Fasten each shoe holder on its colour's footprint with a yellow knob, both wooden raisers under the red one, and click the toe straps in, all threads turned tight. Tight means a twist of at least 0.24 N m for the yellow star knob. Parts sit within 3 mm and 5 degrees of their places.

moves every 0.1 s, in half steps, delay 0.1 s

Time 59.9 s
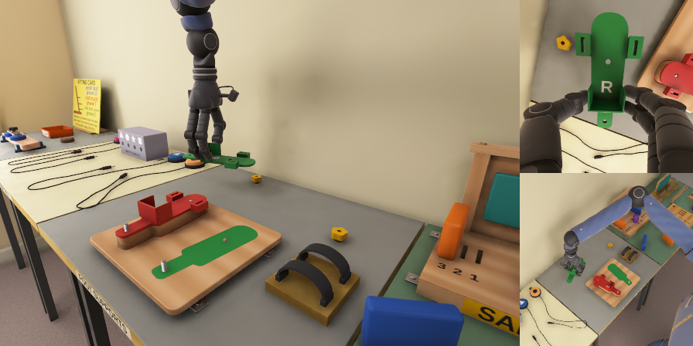C519 R466551436499600502475502403052t500462676i515537678m485537678e515428341

R505498386498454501500e550484432
R505496386498454501500
R505498386497456499500
R505498386497456499500
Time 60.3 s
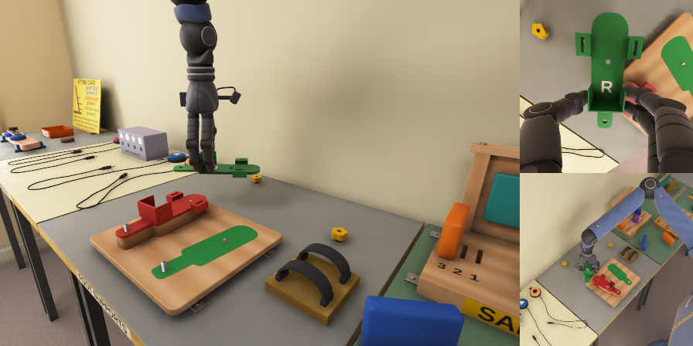C519 R468551415499600502503502400052t500462676i515537678m485537678e523425329

R505498386498456501500e540492427
R505496386498456501500
R505498386498456501500
R505500388497456499500
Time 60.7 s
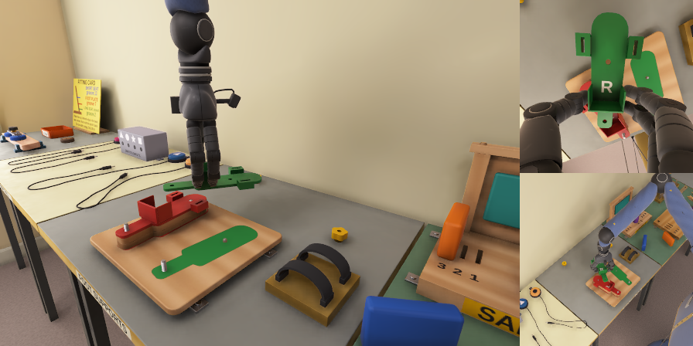C519 R470551391499600502535502406052t500462676i515537678m485537678e533423313

R506504389497456499500e533504425
R503510403498462501500e527508433
R501518416498472501500
R500530439498482501500
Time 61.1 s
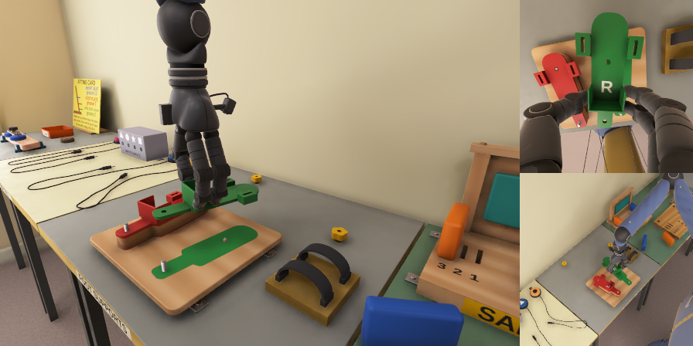C519 R471553369499600502562502421052t500462676i515537678m485537678e541423297

R501534462
R499530482497496499500
R498520492
R497514499
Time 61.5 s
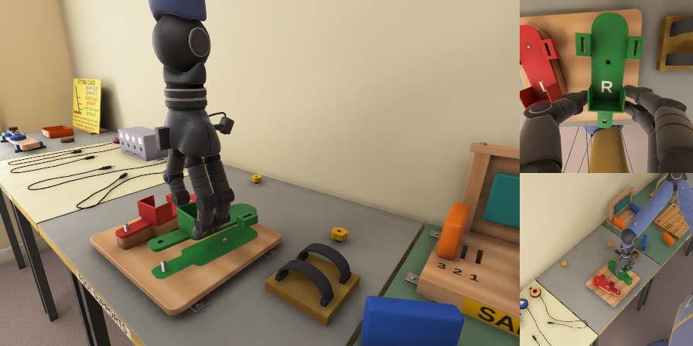C519 R472560360499600500568501427052t500462676i515537678m485537678e544428292

R497514499e509530495
R497514499e512538492
R497512499e510532493
Re506518494
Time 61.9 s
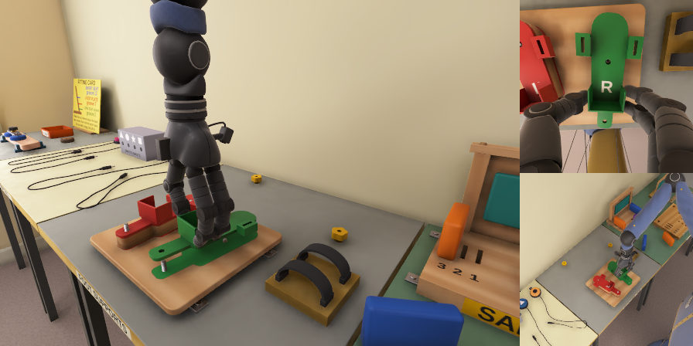C519 R472563359499600500568501427052t500462676i515537678m485537678e545433293

hold
hold
hold
R497500499501500497500
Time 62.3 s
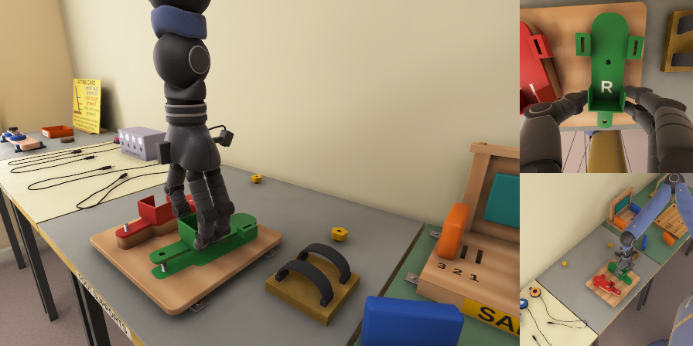C519 R472564359499600500568501427052t500462676i515537678m485537678e545435293

R496504499503502497500
R496506499
R497508499
R498508501
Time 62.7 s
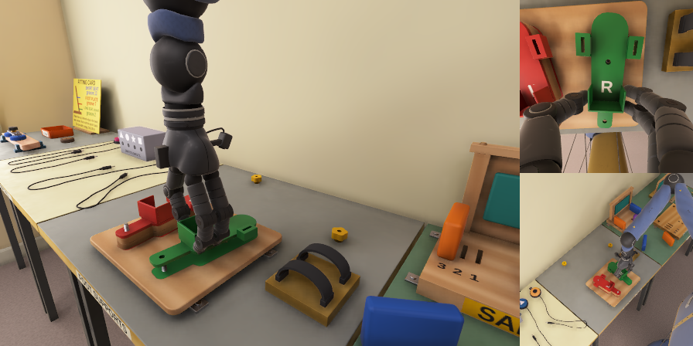C519 R472566359500600501568501426052t500462676i515537678m485537678e545436293

R497510499
R497512499
R497512499
R497510499
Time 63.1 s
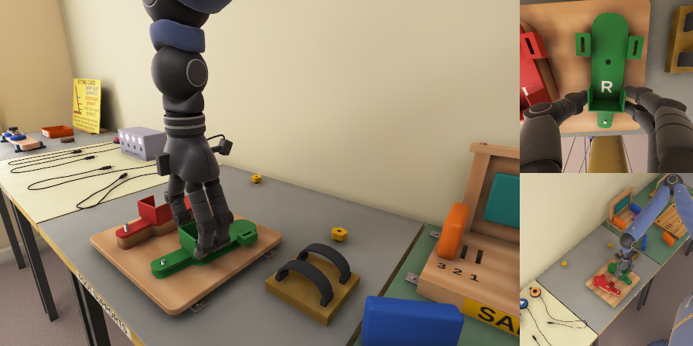C519 R472569360500600501568501426052t500462676i515537678m485537678e545438294

R497508499
R497504499
R497502499
hold
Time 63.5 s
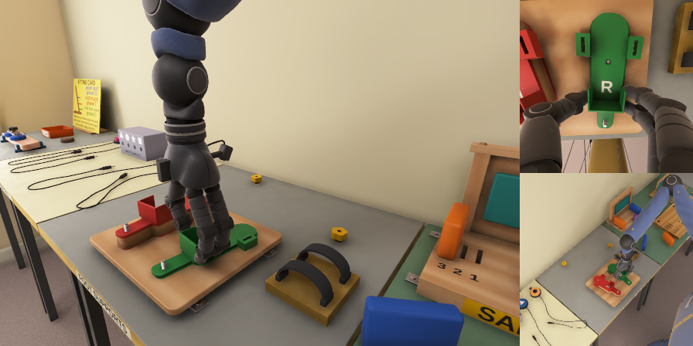C519 R472571360501600501568501426052t500462676i515537678m485537678e545439295

hold
Rt500515497i500488498m500488498
Rt500505499i500496499m500496499
Rt500499500i500501500m500501500
Rt500498500i500502500m500502500
Rt500497500i500503500m500503500
Rt500497500i500503500m500503500
Ri500503500
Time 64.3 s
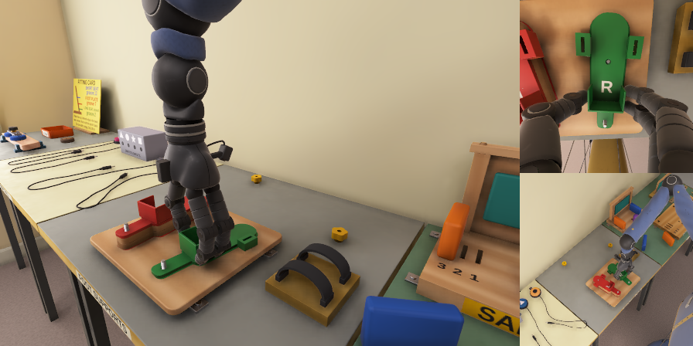C519 R472571359501600502568501426058t500459676i515540678m485540678e545439295

hold
Rt500499500m500501500
R498486501
R498474501
R499452504
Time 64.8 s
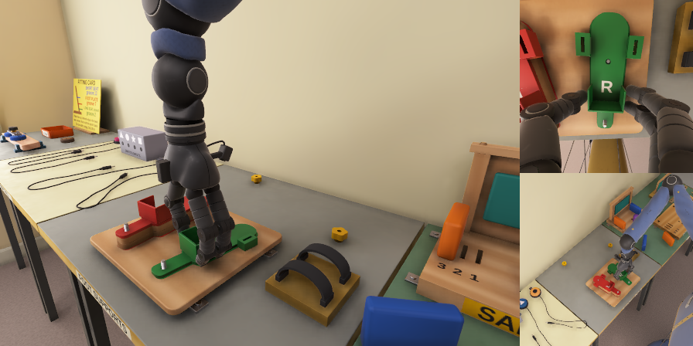C519 R472571360501600502568501426062t500457676i515542678m485541678e545439295

R502436514499498498500e494462494
R508432546499496498500e490456507
R515440577501494497500e480462529
R522462600503494495500
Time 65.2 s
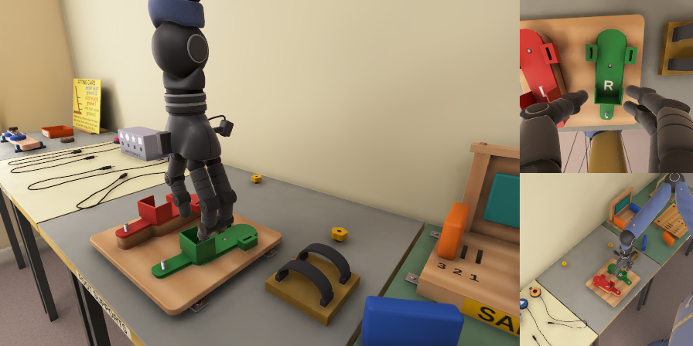C519 R473559364501600502569501427062t500457676i515542678m485542678e544432294

R527482609503492495500
R528494611503492495500
R528496611505492494500e473498561
R526498611506492494500e469496562
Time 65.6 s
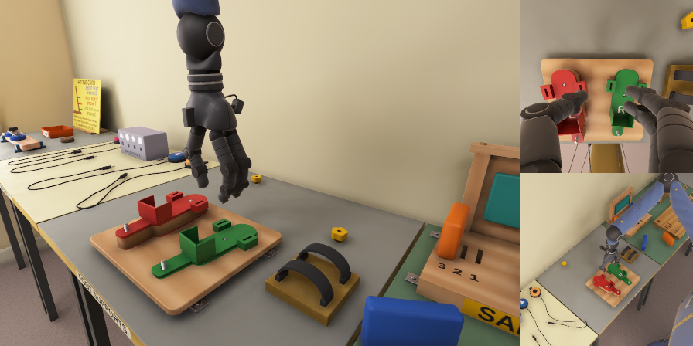C519 R479554386503600503572500431062t500457676i515542678m485542678e538428306

R526496611506490494500e467498563
R526496611506490494500e467504563
R527496613506492494500e465506563
R527498613507492496500e463510564
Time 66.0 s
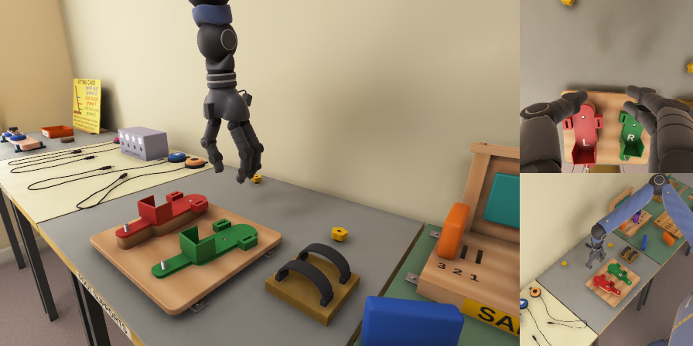C519 R484554410506600506577499436062t500457676i515542678m485542678e531427319

R526500611507490496500e461510562
R528498611506490494500
R528498611506492494500
R528504611506492494500
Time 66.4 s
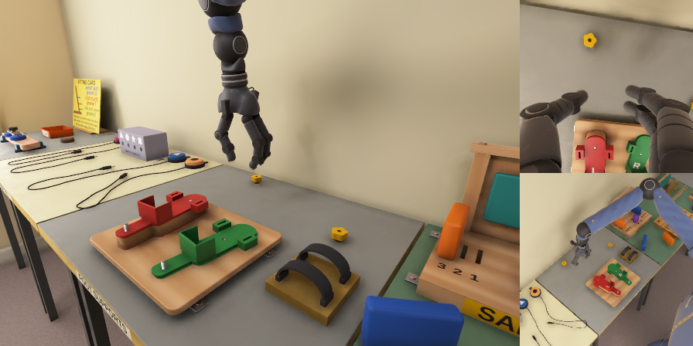C519 R490554434508599509581499441062t500457676i515542678m485542678e521428333

R527516607506492494500
R521532590507494496500
R516548566505496496500
R511552536
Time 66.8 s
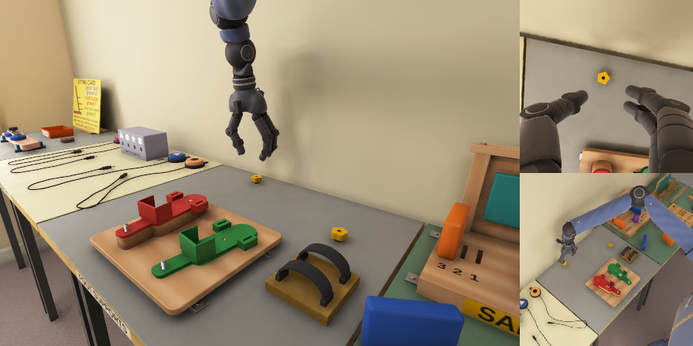C519 R495558456510599513584498445062t500457676i515542678m485542678e511433346

R502548514
R500532500
R497520497
hold
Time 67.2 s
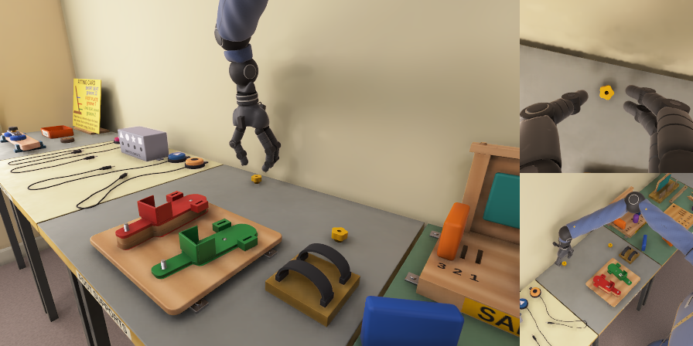C519 R496568461511598514584498446062t500457676i515542678m485542678e508440350

hold
hold
hold
R499504498t500508500i500492500m500492500
R498512501t500512500i500488500m500488500
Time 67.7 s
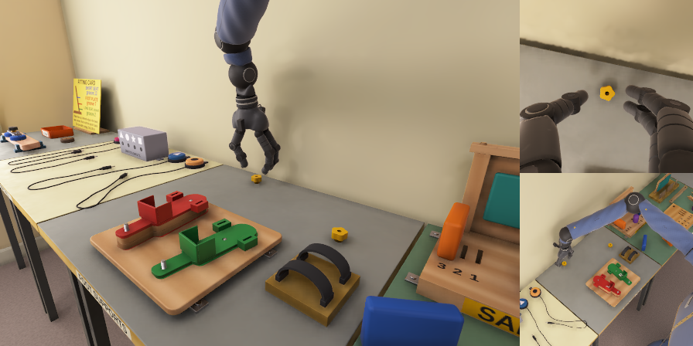C519 R496569461511598514584498446062t500457676i515541678m485541678e508441350

R498524501t500512500i500488500m500488500
R498532501t500502500i500498500m500498500
R499532498t500508498i500493499m500494499
R497524499t500503500i500498500m500498500
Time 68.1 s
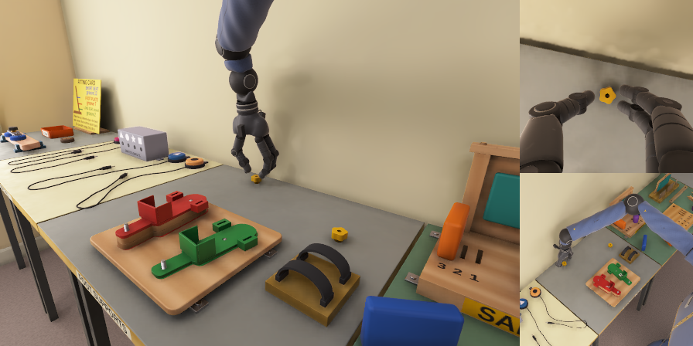C519 R496574461511598514584498446039t500469676i515530678m485530678e508444351

R497516499t500509498i500492498m500492498
R495510497t500501500i500499500m500499500
R497504499t500498501i500501501m500501501
hold
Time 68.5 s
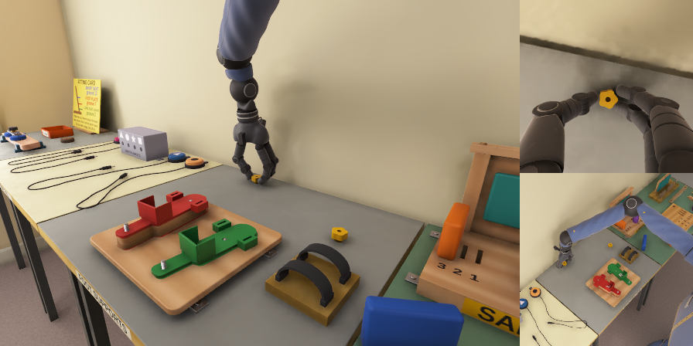C519 R497579461511598514584498446028t500475675i515525677m485525677e508447352

R497498499t500497501
hold
Rt500504500i500495500m500497501
Rm500496501
Rt500505500i500494499m500496500
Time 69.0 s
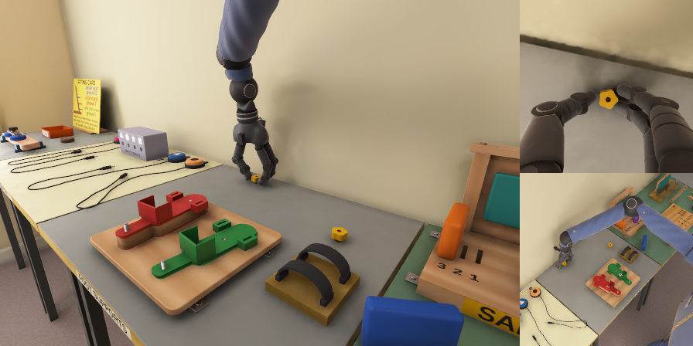C519 R497579461511598514584498446032t500472676i515527678m485526678e508447352

Rt500504500i500494500m500495500
Rt500499500m500499500
Rt500504499i500497499m500496499
Rt500509497i500495498m500493498
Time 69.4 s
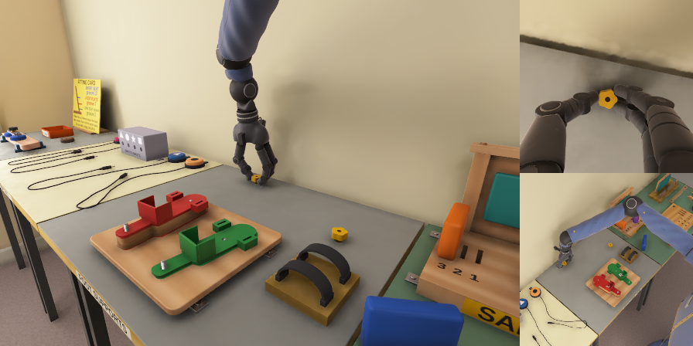C519 R497578461511598514584498446025t500475677i515522679m485524678e508447352

Rt500513496i500493497m500491497
hold
Ri500491497m500490497
Rt500511496
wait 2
R497490499e495494504
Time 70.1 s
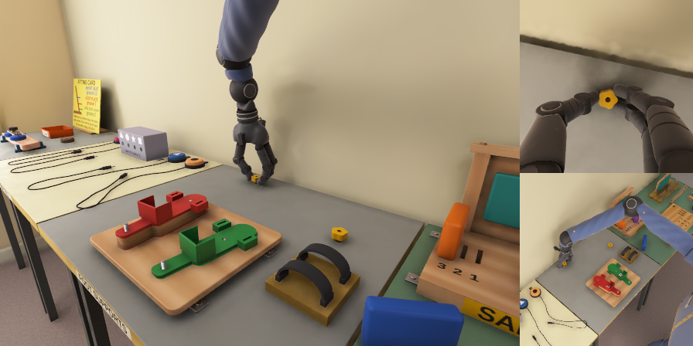C519 R497579461511598514584498446023t500477676i515521678m485523678e508447352

R497476499e496486501
R497452499e499482498
R494432495e503470491
R489414485500498500500
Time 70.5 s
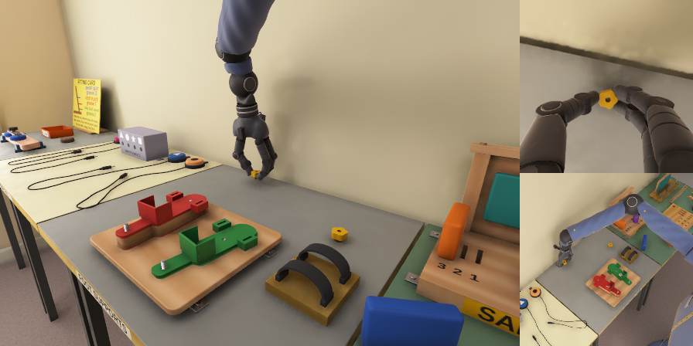C519 R496573461511598514584498446023t500477676i515521678m485523678e508443351

R480406469500492500500
R465418448500488500500
R450438427500484500500
R442466413498482501500
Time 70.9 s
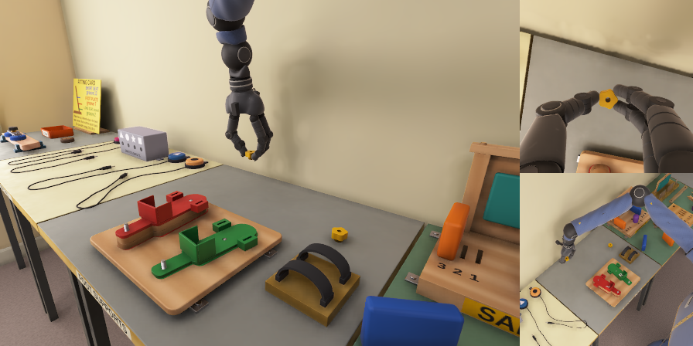C519 R491556453511598516587498451023t500477676i515521678m485523678e512431344

R438484408498482501500
R435496405498482501500
R435498405498482501500e526486461
R435498405498482501500
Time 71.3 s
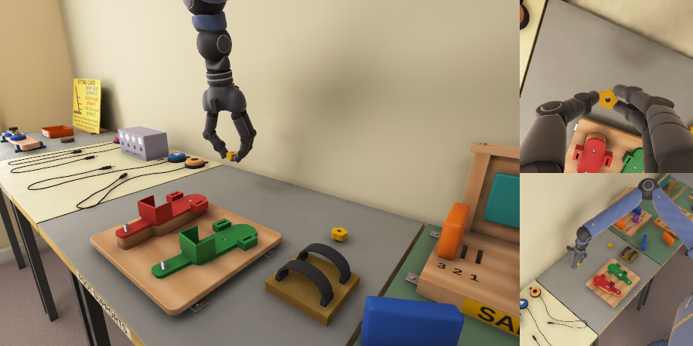C519 R479553434509598517593498463023t500477676i515521678m485523678e520426333

R435498405498480501500
R435500403498480501500
R435500405496482501500e518494471
R435500405496482501500e515494474
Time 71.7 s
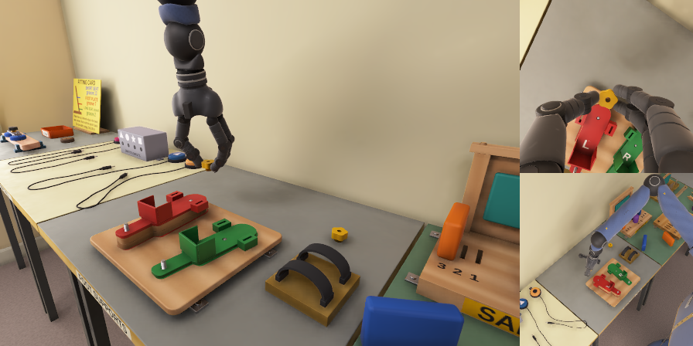C519 R467553414507598519597498476023t500477676i515521678m485523678e525423325

R435498405498482501500e514496477
R435498405498482501500e512498479
R435498405498482501500e511498482
R436500407498482501500e509500487
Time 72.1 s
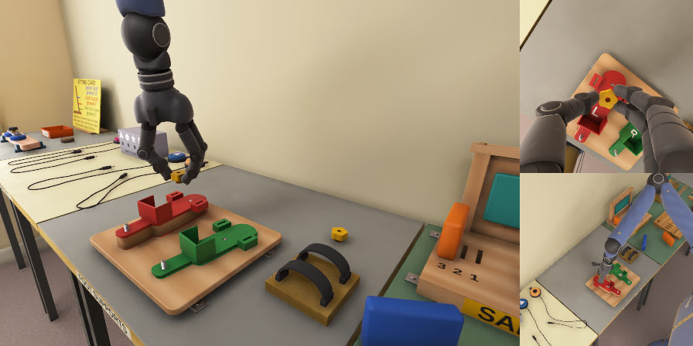C519 R452553391504598519600497491023t500477676i515521678m485523678e528420320

R438500408498482501500e506500492
R443502417498486501500e502504499
R449506428498490501500e501506504
R460512443498494501500e499510509
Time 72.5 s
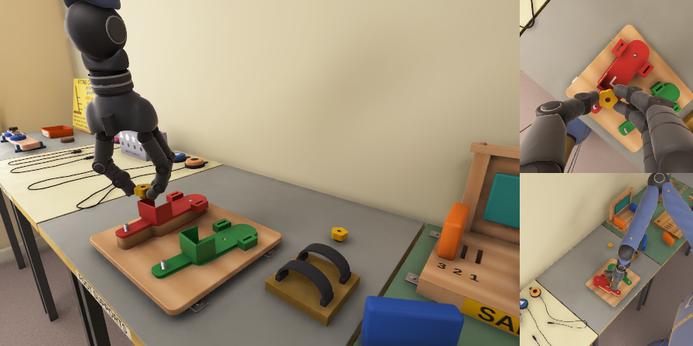C519 R441554374502598519600497501023t500477676i515521678m485523678e527420321

R471514459498496501500e500512508
R482516474e502514506
R490514488
R494514495
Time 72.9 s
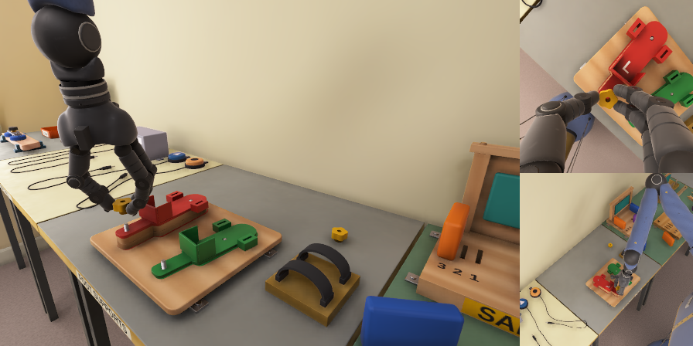C519 R438557368502598519600498503023t500477676i515521678m485523678e526421323

R497514499
R497514499
R497512499
hold
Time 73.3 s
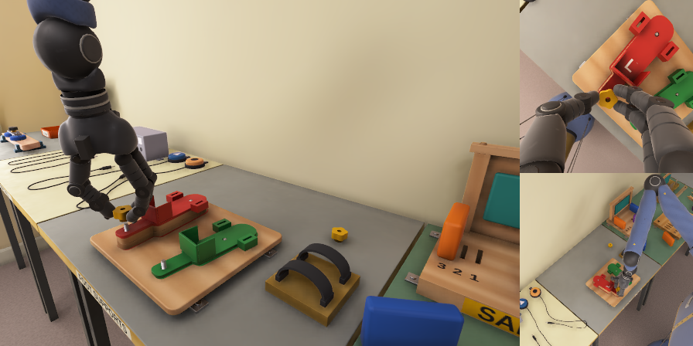C519 R437561368502598518600498503023t500477676i515521678m485523678e526424325

hold
hold
R498500501
R498504501
R498506501
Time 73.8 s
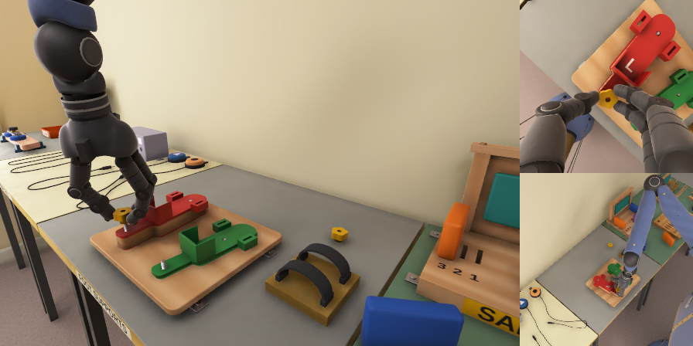C519 R437561368502598518600498503023t500477676i515521678m485523678e526425325

R497504499
R497506499
R497508499
R497508499
